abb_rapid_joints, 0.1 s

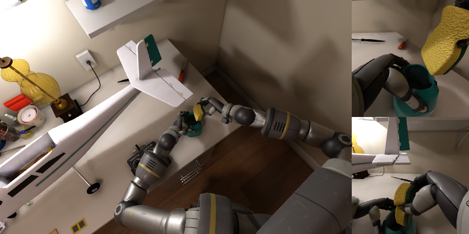R joints 100 9 -93 88 -138 21 -93, 617 252 188, -18 71 -68, 85 46 26, 29, tips 13 18 104, 18 59 105, 3 59 105, -10 56 102, -23 55 92. L joints 10 54 -1 117 -137 34 -107, 599 296 77, 37 -66 -66, -87 -49 0, 81, tips 13 15 101, 17 -90 104, 3 -92 104, -11 -87 102, -24 -85 87. Torso joints 174. Camera 235 238 974, 38 14 -91, 18 -98 -7
T_ROB_R: MoveAbsJ [100.2,9.4,-93.4,88.2,-138.5,21.3,-93.0], vmax, fine, tool0;
T_ROB_R: g_MoveTo 29.0;
T_ROB_R: Set_thumb [13.4,17.5,104.3];
T_ROB_R: Set_index [18.0,59.5,105.1];
T_ROB_R: Set_middle [2.8,58.8,105.0];
T_ROB_R: Set_ring [-10.4,55.7,102.4];
T_ROB_R: Set_little [-23.5,55.3,92.0];
T_ROB_L: MoveAbsJ [10.1,54.2,-1.2,116.5,-137.4,34.4,-106.9], vmax, fine, tool0;
T_ROB_L: g_MoveTo 80.6;
T_ROB_L: Set_thumb [13.2,14.7,100.9];
T_ROB_L: Set_index [17.4,-89.7,103.5];
T_ROB_L: Set_middle [3.5,-92.4,104.0];
T_ROB_L: Set_ring [-11.0,-86.7,102.3];
T_ROB_L: Set_little [-23.7,-85.5,87.2];
Set_torso [174.2];

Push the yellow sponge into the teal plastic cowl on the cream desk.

T_ROB_R: MoveAbsJ [100.1,9.3,-93.4,88.2,-138.5,21.3,-93.1], vmax, fine, tool0;
T_ROB_R: g_MoveTo 14.6;
T_ROB_R: Set_thumb [13.4,26.5,102.8];
T_ROB_R: Set_index [17.5,54.0,104.6];
T_ROB_R: Set_middle [3.0,54.7,104.0];
T_ROB_R: Set_ring [-10.3,53.5,101.8];
T_ROB_R: Set_little [-23.4,54.7,92.0];
T_ROB_L: MoveAbsJ [10.1,54.2,-1.3,116.5,-137.4,34.3,-107.0], vmax, fine, tool0;
T_ROB_L: g_MoveTo 78.0;
T_ROB_L: Set_thumb [10.1,8.7,102.0];
T_ROB_L: Set_index [16.2,-85.6,104.6];
T_ROB_L: Set_middle [3.5,-84.7,105.1];
T_ROB_L: Set_ring [-9.7,-84.2,102.5];
T_ROB_L: Set_little [-23.8,-85.5,87.4];
